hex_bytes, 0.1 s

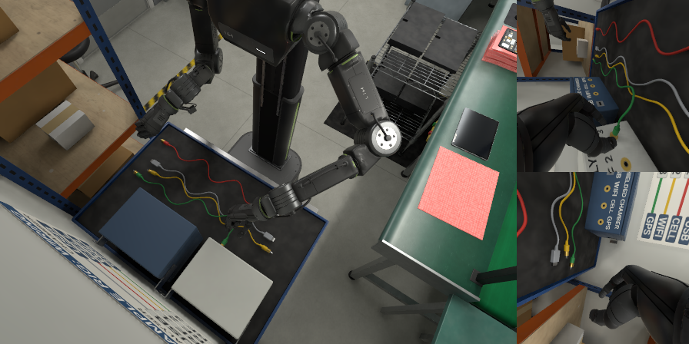R -348 824 540, -81 57 14, -17 0 -99, 13, tips 13 22 105, 13 57 106, 5 37 63, -8 34 56, -18 33 50. L -47 867 226, -30 75 -59, 88 -2 -48, 13, tips 14 -22 105, 12 -58 106, 5 -36 59, -9 -35 52, -18 -34 46. Base. Camera 958, 2 90 43, 100 -3 0

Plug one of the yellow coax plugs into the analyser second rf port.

800800800800800800D7E80080080080080080080080080080080080080080080080B8477FD7627F677AD7B8008008008008008008007ED8068008118058037FF816800800800
